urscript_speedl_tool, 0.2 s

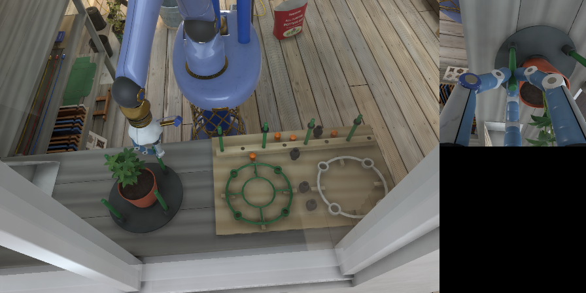R -245 738 465, -1 100 -1, -32 -1 -95, 6, tips 0 -11 146, 9 6 146, -10 5 146. Base. Camera 887, -6 84 54, 100 7 0

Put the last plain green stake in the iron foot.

speedl(in_tool([0.000, -0.001, 0.004, 0.00, 0.00, 0.00]), a=5)
rq_move(255)
set_thumb([0.000, -0.013, 0.010])
set_index([0.015, 0.009, 0.013])
set_middle([-0.015, 0.012, 0.009])
set_base([0.000, 0.000, 0.00])
